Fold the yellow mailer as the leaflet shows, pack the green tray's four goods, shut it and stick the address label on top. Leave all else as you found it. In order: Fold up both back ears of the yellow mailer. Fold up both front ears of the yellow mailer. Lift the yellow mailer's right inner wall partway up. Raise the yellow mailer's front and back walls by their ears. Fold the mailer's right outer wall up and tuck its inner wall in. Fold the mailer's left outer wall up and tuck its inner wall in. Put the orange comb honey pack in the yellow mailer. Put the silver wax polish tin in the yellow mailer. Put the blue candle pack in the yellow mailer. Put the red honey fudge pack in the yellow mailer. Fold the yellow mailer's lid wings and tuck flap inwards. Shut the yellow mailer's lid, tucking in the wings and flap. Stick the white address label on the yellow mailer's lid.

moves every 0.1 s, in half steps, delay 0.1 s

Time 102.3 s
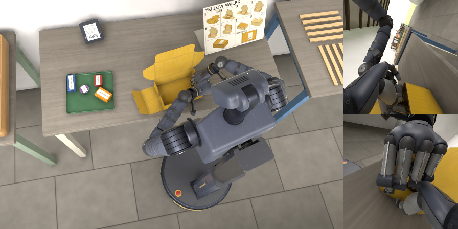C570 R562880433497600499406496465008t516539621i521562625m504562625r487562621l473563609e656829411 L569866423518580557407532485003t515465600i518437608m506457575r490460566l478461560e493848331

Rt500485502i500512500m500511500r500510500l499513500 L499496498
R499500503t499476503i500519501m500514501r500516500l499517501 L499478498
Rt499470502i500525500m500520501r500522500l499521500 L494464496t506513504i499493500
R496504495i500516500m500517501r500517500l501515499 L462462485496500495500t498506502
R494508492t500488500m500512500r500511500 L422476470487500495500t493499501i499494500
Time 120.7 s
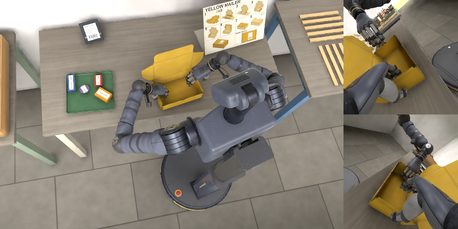C570 R555857427487599501408488464073t515503624i521591625m504590625r487591622l473592608e655826415 L503877411503600501406503466031t515471623i521425625m504425625r488426621l473427609e459827330

R488480461503498534500 L495506498t501495499i500505499r500501500
R488480464503498534500 L495504498t501494498i500507499m500504499l500502500
R492488477501498522500 L495504498t501493498r500501500
Lt501492498i500507499m500504499r500502500
Lt501491498i500507499
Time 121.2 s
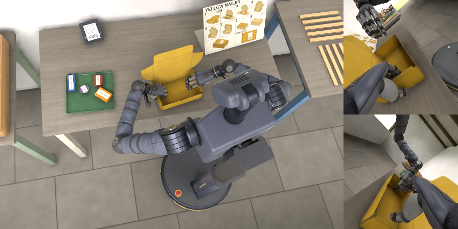C570 R552852419462592503414466461073t515503624i521591625m504590625r487591622l473592608e664828406 L502877411503600501406503466027t515469623i521427625m504426625r488427621l472429609e458827329

Lt501490498i499508499
R499500498 Lt501489497m500504499r500502500
Lt501488496i499509498m500505499l500501500
Lt501487496i500510498m500506499r500503499
Lt501486496i500511498
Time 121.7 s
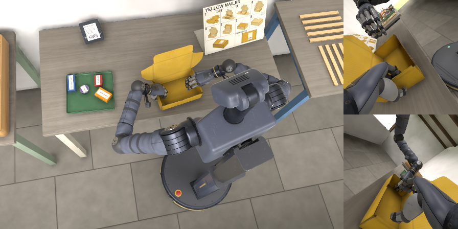C570 R551852418462592503414466461073t515503624i521591625m504590625r487591622l473592608e663828406 L502877411503600501406503466024t515467623i521428625m504427625r488428622l472430609e458827329

Rt500497500i498504500m500488497r500495499l500499500
Rt500491500i496509500m500466483r500476493l502484503
Rt500487499i495510499m501458465r502455472l505460493
Rt500488499i496510498m502470459r503458451l506450466
Rm502487472r503477458l503467450
